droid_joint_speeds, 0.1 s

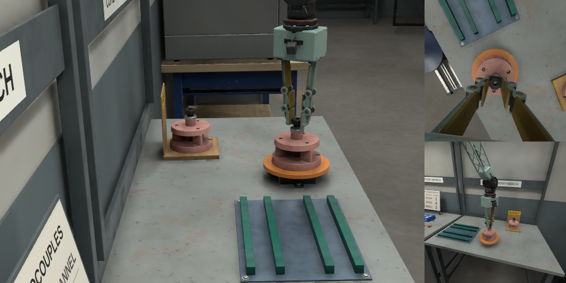R joints 33 47 98 -1 35 90, 715 -442 175, 0 -1 -100, 84 -54 0, 30. Torso joints 280. Base. Camera 943 1118 683, 0 -94 -35, -100 0 -2

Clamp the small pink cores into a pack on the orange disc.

[0.00, 0.00, -0.01, 0.01, 0.01, 1.53, 0.89, 0.000, 0.000, 0.000, 0.00]
